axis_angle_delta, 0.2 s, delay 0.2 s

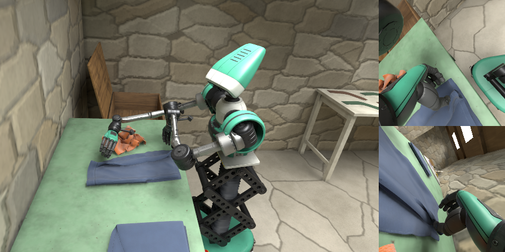R 660 -58 863, 37 53 -76, -16 85 51, 36, tips 15 21 125, 21 73 125, 4 73 125, -12 73 122, -28 75 109. L 300 -165 863, 2 34 -94, 2 94 34, 37, tips 15 -21 124, 22 -73 125, 4 -73 125, -12 -73 121, -27 -75 109. Base. Camera 554 1232 1750, -21 -86 -47, -98 18 11

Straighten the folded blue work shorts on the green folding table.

right position: -0.6 -1.5 2.6; rotation: 0.84 0.24 0.49 0.2; gripper: 3.6; thumb: 0.0 0.0 0.0; index: 0.1 0.0 0.0; middle: 0.0 0.1 0.0; ring: 0.0 0.0 0.0; little: 0.1 0.0 0.1
left position: 0.5 -1.2 2.6; rotation: 0.78 0.62 -0.06 0.4; gripper: 3.7; thumb: 0.0 0.0 0.0; index: 0.0 0.0 0.0; middle: 0.0 -0.1 0.1; ring: 0.0 -0.1 0.0; little: 0.0 0.0 0.0
base: 0.0 0.0 0.0
